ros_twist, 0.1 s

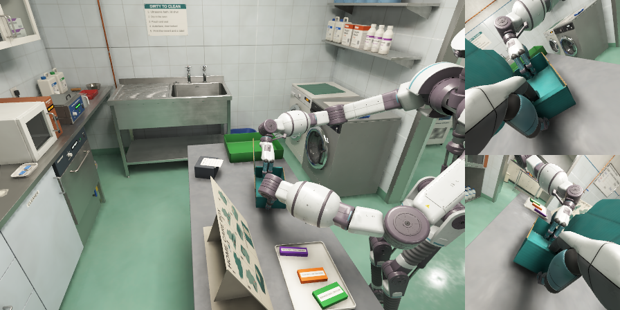R 738 -138 50, 3 11 -99, 5 99 11, 8, tips 22 49 151, 30 77 154, 6 79 155. L 741 79 22, 4 -12 -99, -8 99 -12, 5, tips 23 -46 152, 30 -71 153, 6 -72 153. Base. Camera 824 1061 843, 7 -87 -50, -100 -9 1

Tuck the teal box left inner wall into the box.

right_twist: {linear: {x: -0.003, y: -0.003, z: 0.113}, angular: {x: 0.00, y: 0.00, z: 0.00}}
right_gripper: {position: 0.008}
right_thumb: {thumb_x: 0.001, thumb_y: -0.018, thumb_z: 0.004}
right_index: {index_x: 0.001, index_y: 0.020, index_z: 0.002}
right_middle: {middle_x: -0.001, middle_y: 0.019, middle_z: -0.004}
left_twist: {linear: {x: 0.000, y: 0.000, z: 0.000}, angular: {x: 0.00, y: 0.00, z: 0.00}}
left_gripper: {position: 0.000}
left_thumb: {thumb_x: 0.000, thumb_y: 0.000, thumb_z: 0.000}
left_index: {index_x: 0.000, index_y: 0.000, index_z: 0.000}
left_middle: {middle_x: 0.000, middle_y: 0.000, middle_z: 0.000}
cmd_vel: {linear: {x: 0.000, y: 0.000}, angular: {z: 0.00}}
